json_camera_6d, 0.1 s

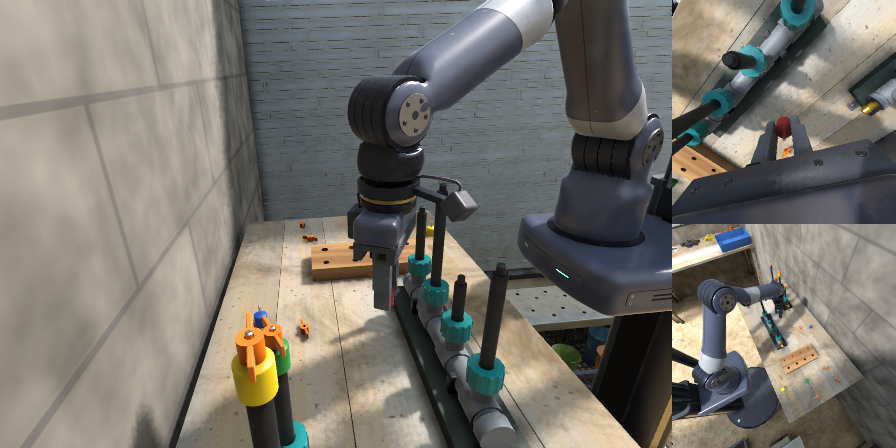R 64 88 477, 3 92 40, -38 38 -84, 21. Base. Camera 401, -4 -92 -39
{"arm": {"position": [0.064, 0.088, 0.477], "rotation": [0.925, 0.122, -0.360, -0.379, 0.379, -0.844], "gripper": 0.021}, "base": [0.000, 0.000, 0.000]}

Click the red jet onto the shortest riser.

{"arm": {"position": [0.097, 0.056, 0.449], "rotation": [0.911, 0.133, -0.391, -0.411, 0.371, -0.832], "gripper": 0.012}, "base": [0.000, 0.000, 0.000]}
